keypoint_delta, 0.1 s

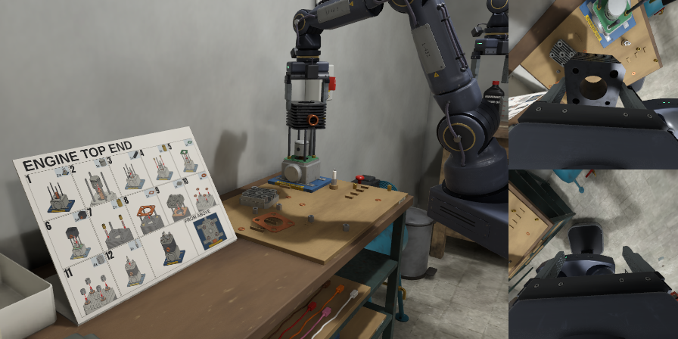R 725 88 1335, 0 100 0, 96 0 29, 110. L 149 153 1222, 0 100 0, 97 0 22, 94. Base. Camera 1298, 0 27 96, 100 0 0

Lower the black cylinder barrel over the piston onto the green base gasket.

R500500500500500500500500500 L503496554491500467511501533 B500500500
